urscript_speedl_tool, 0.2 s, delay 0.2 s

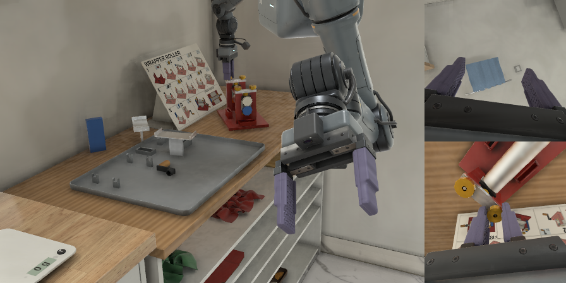R 48 486 2040, 0 100 0, -41 0 -91, 24. L 121 291 523, -11 54 -84, 81 -44 -39, 94. Base. Camera 1499, -1 35 94, 100 4 0

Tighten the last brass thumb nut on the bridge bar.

speedl(in_tool([0.000, 0.000, 0.000, 0.03, 0.02, 1.99]), a=5) # right
rq_move(255) # right
speedl(in_tool([0.000, 0.000, 0.000, 0.00, 0.00, 0.00]), a=5) # left
rq_move(0) # left
set_base([0.000, 0.000, 0.00])
